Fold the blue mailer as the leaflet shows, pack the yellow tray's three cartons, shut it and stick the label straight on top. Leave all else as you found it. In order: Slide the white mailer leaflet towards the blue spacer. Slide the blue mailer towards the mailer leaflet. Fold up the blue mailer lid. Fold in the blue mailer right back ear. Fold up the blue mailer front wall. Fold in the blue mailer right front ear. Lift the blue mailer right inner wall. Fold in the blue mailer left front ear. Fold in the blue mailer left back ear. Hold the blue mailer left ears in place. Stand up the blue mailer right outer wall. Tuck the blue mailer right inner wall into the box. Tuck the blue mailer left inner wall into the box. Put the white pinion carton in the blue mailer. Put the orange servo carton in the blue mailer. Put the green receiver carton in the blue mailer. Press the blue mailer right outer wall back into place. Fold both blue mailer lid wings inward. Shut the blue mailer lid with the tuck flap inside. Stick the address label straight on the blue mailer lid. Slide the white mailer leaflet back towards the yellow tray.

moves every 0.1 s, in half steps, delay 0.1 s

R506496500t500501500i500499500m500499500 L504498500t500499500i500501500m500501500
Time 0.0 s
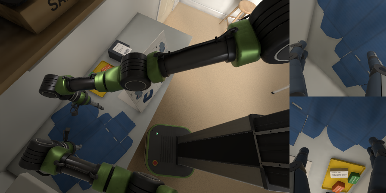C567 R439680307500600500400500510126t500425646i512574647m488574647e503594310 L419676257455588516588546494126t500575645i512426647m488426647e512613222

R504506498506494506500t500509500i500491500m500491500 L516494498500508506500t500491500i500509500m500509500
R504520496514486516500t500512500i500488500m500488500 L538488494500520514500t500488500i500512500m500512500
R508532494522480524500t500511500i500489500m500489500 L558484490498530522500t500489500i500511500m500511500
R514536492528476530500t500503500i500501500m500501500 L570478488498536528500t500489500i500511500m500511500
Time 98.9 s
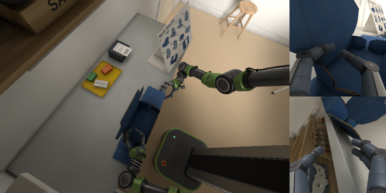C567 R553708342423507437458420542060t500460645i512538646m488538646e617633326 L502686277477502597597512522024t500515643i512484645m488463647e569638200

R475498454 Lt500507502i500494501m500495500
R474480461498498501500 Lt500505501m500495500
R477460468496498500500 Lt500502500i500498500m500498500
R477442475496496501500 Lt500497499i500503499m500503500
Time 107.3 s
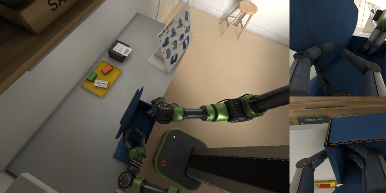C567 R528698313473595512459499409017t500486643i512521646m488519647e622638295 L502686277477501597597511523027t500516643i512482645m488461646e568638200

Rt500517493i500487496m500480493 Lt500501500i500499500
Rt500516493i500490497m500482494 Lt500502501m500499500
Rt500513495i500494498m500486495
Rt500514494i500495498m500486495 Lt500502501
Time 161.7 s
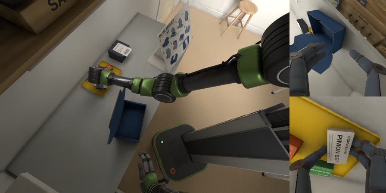C567 R446699353488599499504500400047t500470645i512537646m488530647e535624312 L512672240471564571487571430052t500535646i512467646m488466647e614639196

Ri500493499m500491498
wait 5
R503494499
R503472499
R503446499
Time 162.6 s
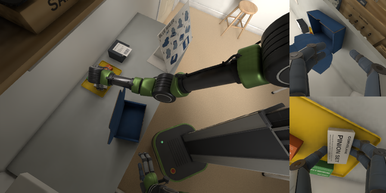C567 R446699353488599499504500400045t500471645i512535646m488530646e535624312 L512672240471564571487571430052t500535646i512467646m488466647e614639196

R503422499
R503416499
R501434498
hold
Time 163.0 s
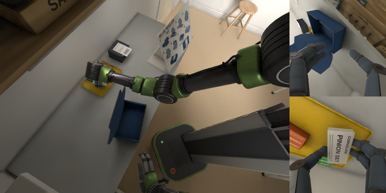C567 R446687353487599500504500400045t500471645i512535646m488530646e537625312 L512672240471564571487571430052t500535646i512467646m488466647e614639195

hold
R503492499 L501500498
hold
hold
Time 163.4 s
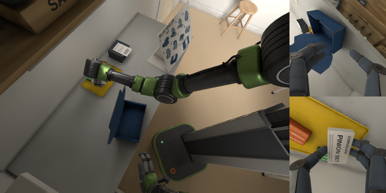C567 R446686353487599500504500400045t500471645i512535646m488530646e537625312 L512672240471564571487571430052t500535646i512467646m488466647e614639196

R526460497500506500500
R549422494499510502500
R570390493500516504500
R579378491500518504500
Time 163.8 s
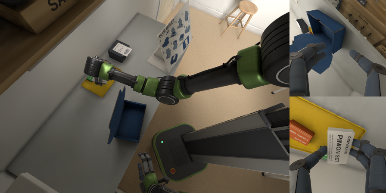C567 R450679353487599500501500400045t500471645i512535646m488530646e539627311 L512672240471564571487571430052t500535646i512467646m488466647e614639195

R585380489500520504500
R587388484500520504500
R592402477499520506500
R600418470498518508500
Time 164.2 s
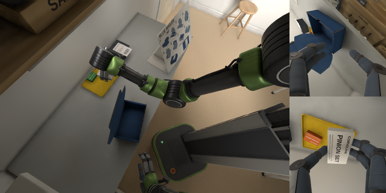C567 R464660351483599502489500401045t500471645i512535646m488530646e550632309 L512672240471564571487571430052t500535646i512467646m488466647e614639196

R609436461497516512500
R617452453495514515500
R623470445494512517500
R626484438494512517500
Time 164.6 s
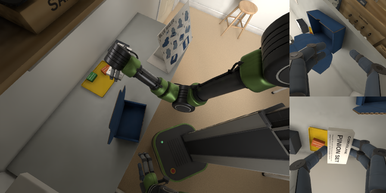C567 R481651345476597502482497402045t500471645i512535646m488530646e564637304 L512672240471564571487571430052t500535646i512467646m488466647e614639195

R621498431493512519500
R611508424495512520500
R593518415496510518500
R576526410496506514500
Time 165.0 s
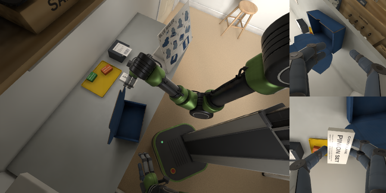C567 R498652334466594501476492403045t500471645i512535646m488530646e586639298 L512672240471564571487571430052t500535646i512467646m488466647e614639196

R552536403497502505500
R532544398500498500500
R510554390500496496500
R493560384501494494500
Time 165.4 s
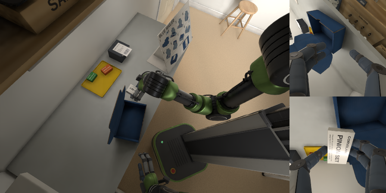C567 R504658318464593501476492403044t500471645i512535646m488530646e599638297 L512672240471564571487571430052t500535646i512467646m488466647e614639196

R479566380502494492500
R474568377502494492500
R469570377501492494500
R469570382501492494500
